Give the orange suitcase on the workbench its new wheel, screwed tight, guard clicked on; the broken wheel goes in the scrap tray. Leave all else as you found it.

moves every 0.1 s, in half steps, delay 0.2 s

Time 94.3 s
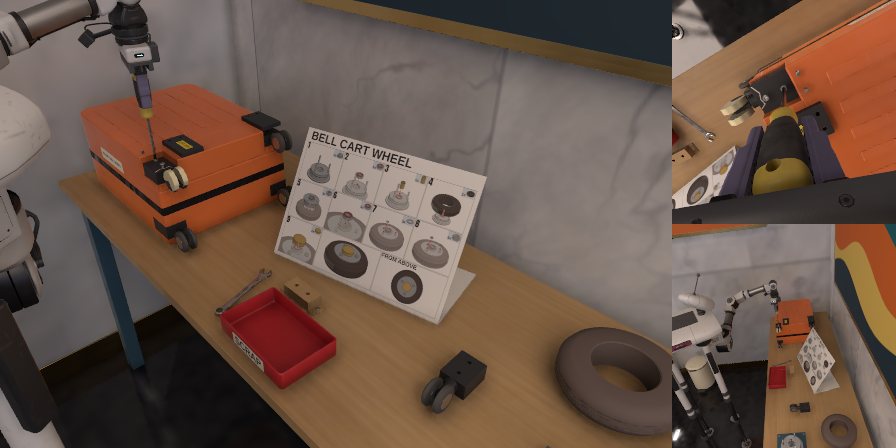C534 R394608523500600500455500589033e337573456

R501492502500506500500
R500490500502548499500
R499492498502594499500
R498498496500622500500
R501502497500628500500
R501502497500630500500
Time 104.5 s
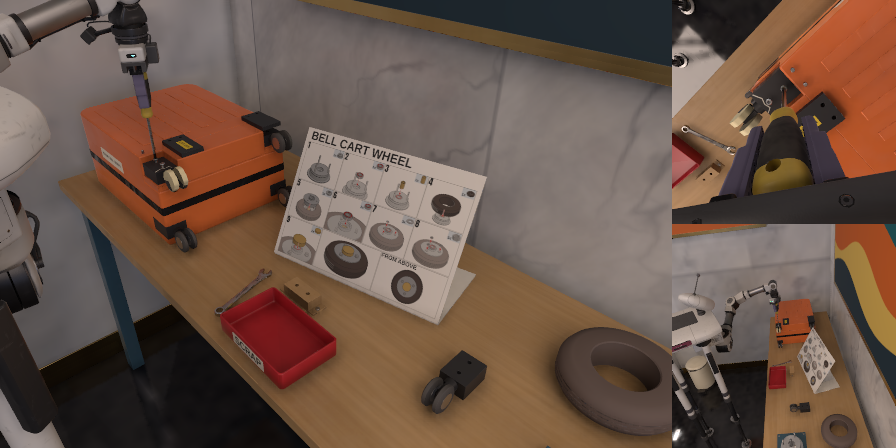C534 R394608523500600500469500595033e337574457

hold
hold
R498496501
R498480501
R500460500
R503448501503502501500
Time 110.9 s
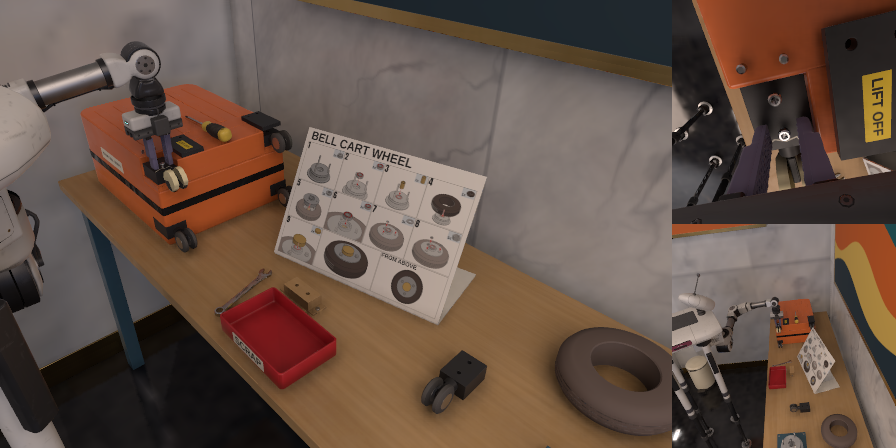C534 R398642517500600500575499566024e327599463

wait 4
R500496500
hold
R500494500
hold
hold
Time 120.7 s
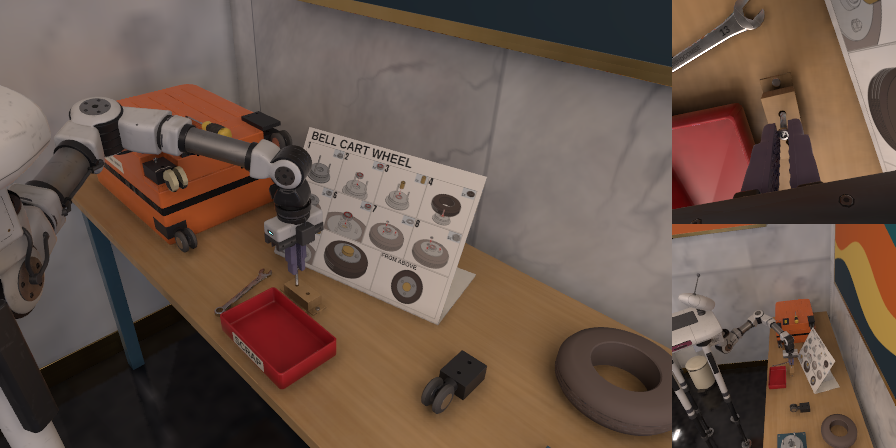C534 R475675463500600500575500566010e386602478

R500512500
R500512500
R500512500
R500512500
R499512498501500502514
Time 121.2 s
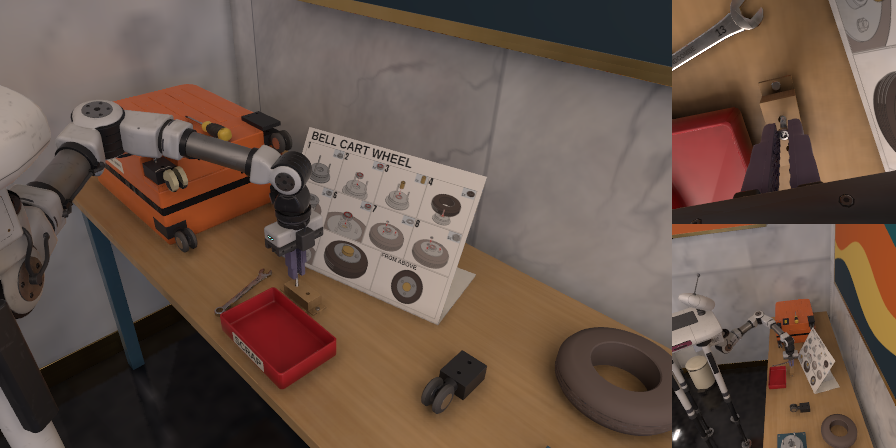C534 R475678463500600500575500566010e386603479

R500508500
R500504500
hold
hold
hold
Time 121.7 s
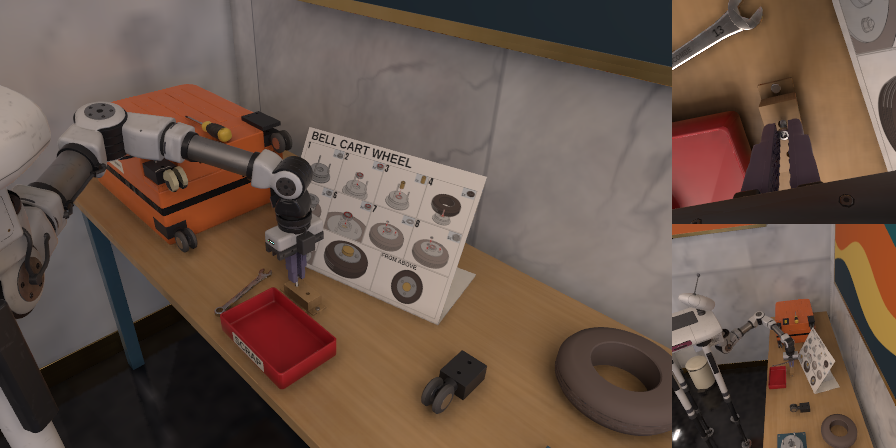C534 R475680463500600500575500566014e387604479

hold
hold
hold
R495454503
R485410509
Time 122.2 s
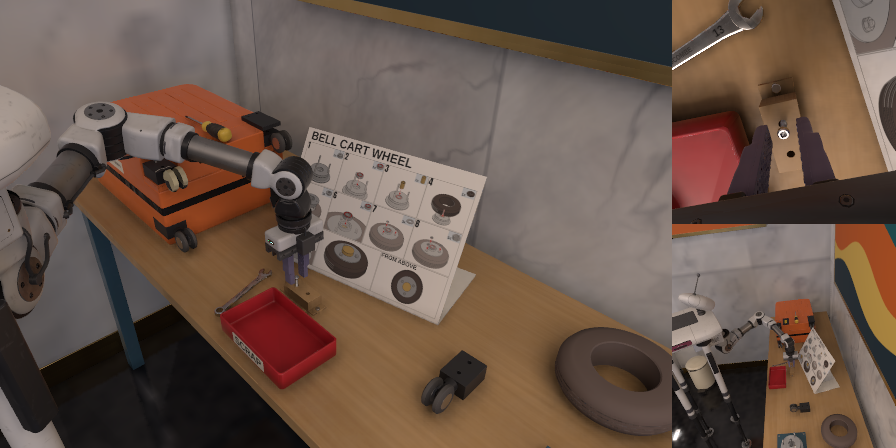C534 R475680463500600500575500566024e387604479

R457398531
R429422551
R412438566
R408438568
R407438566e406484483
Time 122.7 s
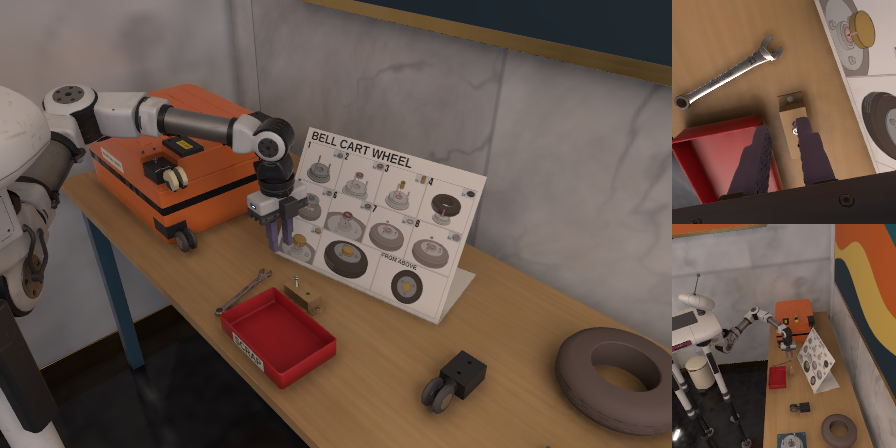C534 R465662470500600500575500566024e377596477

R407438566500500500500
R407440566
R408438568
R410438567
R410440567
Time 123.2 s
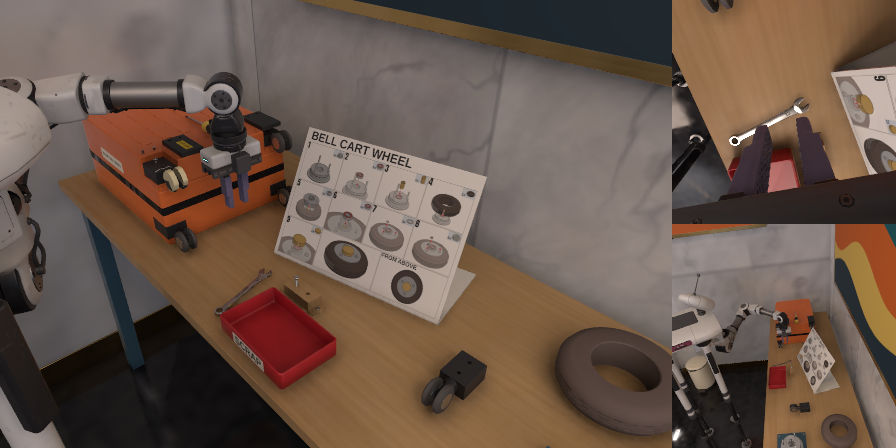C534 R442646487500600500575500566024e354591473

R407442566500500500500
R405448567
R403464570
R398482575e456512481
R396492576e460518486
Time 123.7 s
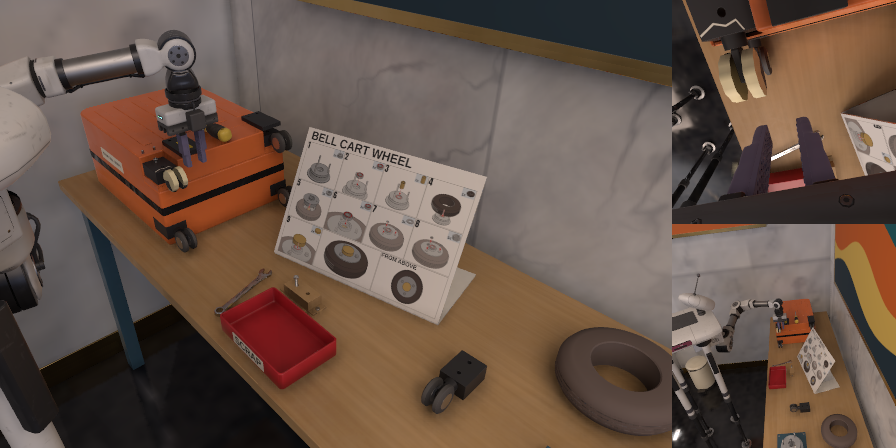C534 R419632504500600500575500566024e339587465

R399498572
R417522559
R441548543
R469560523
R489552510500500500476
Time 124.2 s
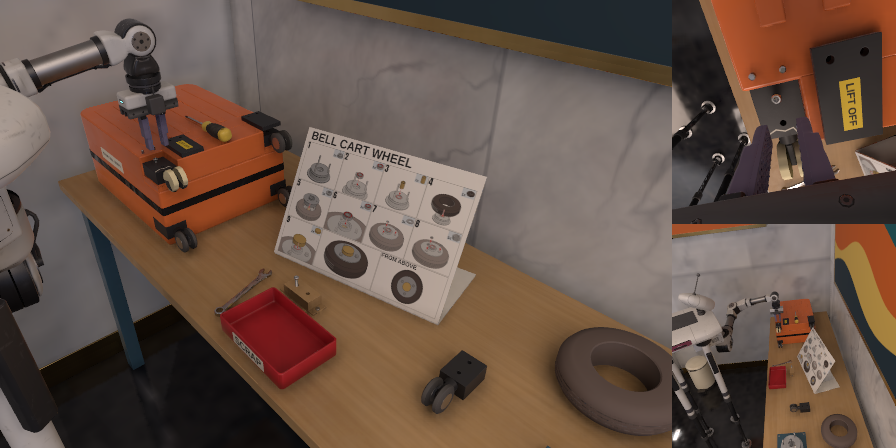C534 R395633521500600500575500566024e329591462

R500530500
R502512499
hold
hold
hold
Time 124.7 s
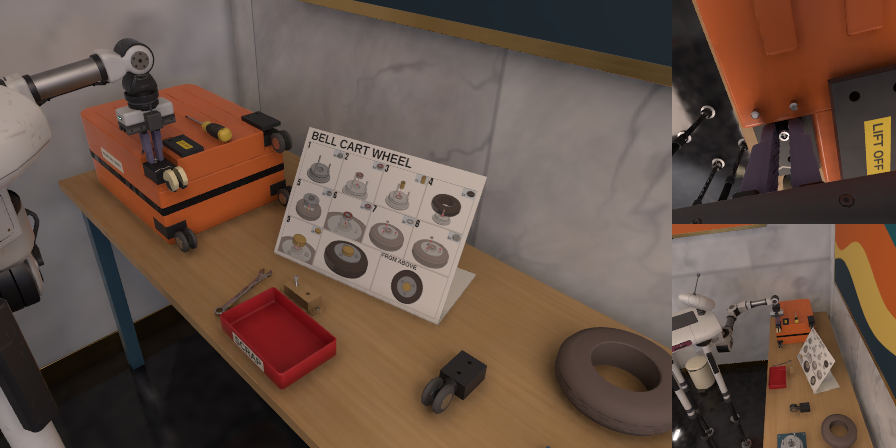C534 R393642523500600500575500566010e327596462

hold
R500496500
R500494500
hold
hold
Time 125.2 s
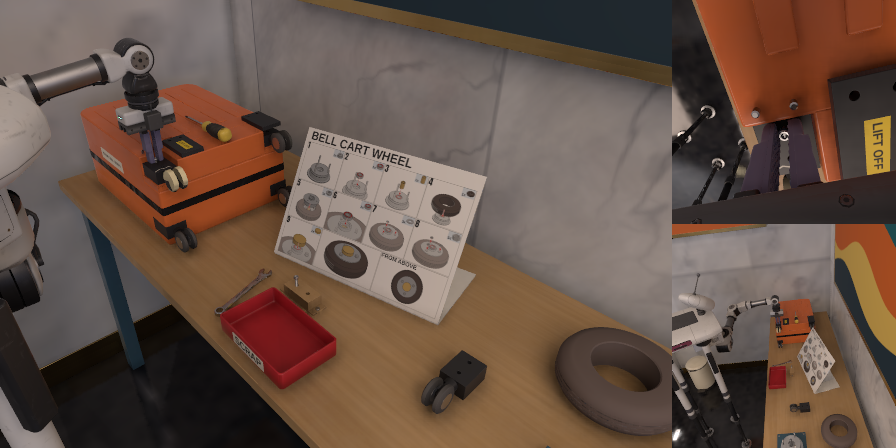C534 R393641523500600500575500566010e327596462

hold
hold
R500468500
R500436500
R504402498
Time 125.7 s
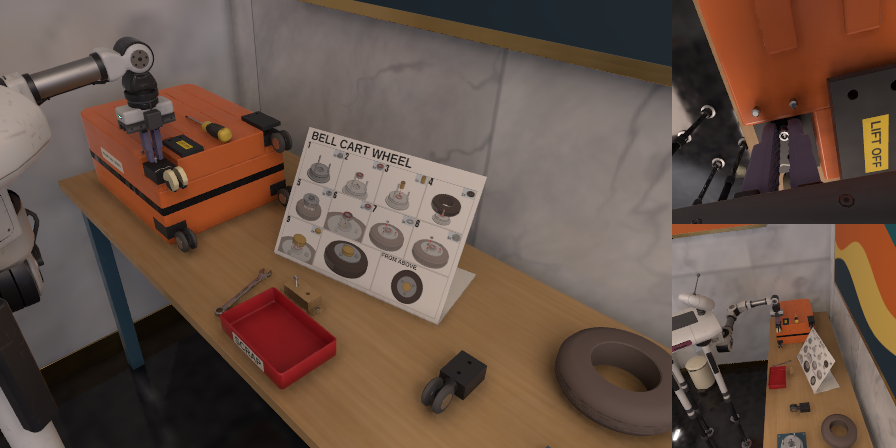C534 R393641523500600500575500566010e327595462

R509398491
R539424470
R572466446
R595496431
R600508426500500500500e531492514
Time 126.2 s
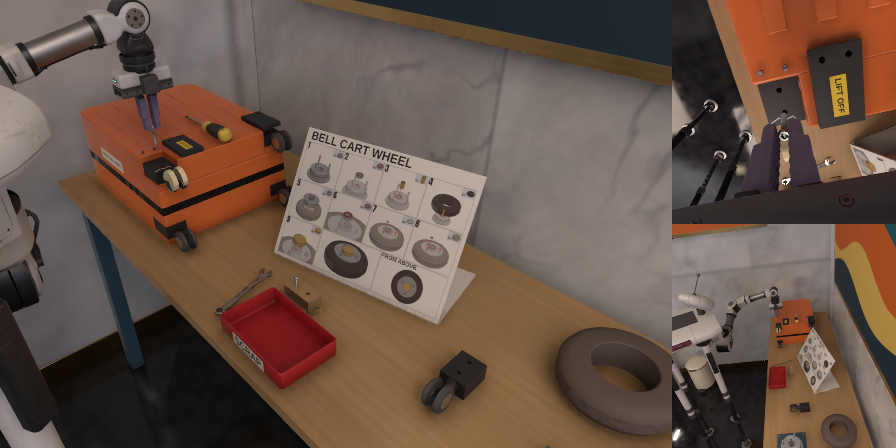C534 R398620519500600500575500566010e332585461

R597516425e535496517
R596526426e538498520
R593538430e541500521
R592548432e546504522
R590554433e551508524
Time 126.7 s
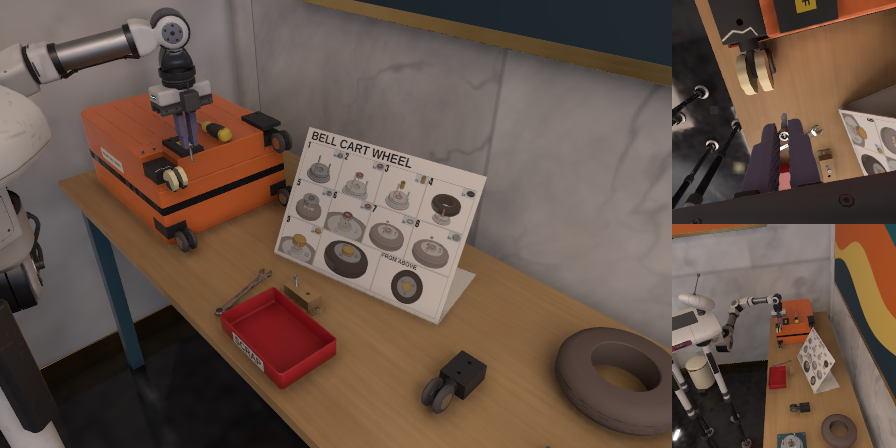C534 R422624501500600500575500566010e339583464

R588556434e556526533
R588556434500500500500e564544541
R588556434e570538536
R590556433
R590554433
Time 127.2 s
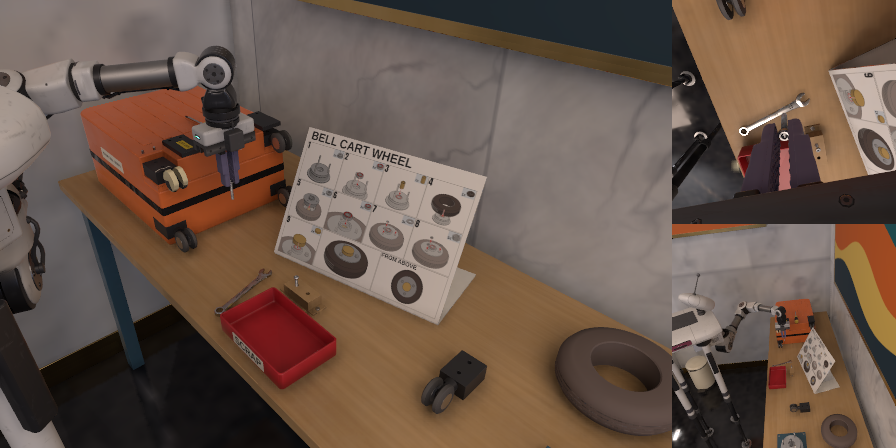C534 R444637484500600500575500566010e353587471

R589554431
R588554434
R588554434
R586556435e596528506
R574560445
